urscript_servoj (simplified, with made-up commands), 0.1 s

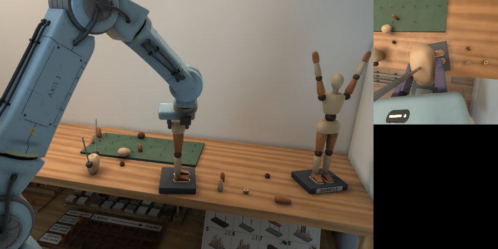R joints 31 26 1 105 39 37 87, 584 -216 208, 56 14 -82, 25 -97 0, 41. Torso joints 468. Camera -297 -430 541, 91 22 -34, 24 -97 2
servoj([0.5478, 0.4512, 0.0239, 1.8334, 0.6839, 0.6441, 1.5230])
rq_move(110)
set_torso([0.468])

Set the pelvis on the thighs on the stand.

rq_move(71)
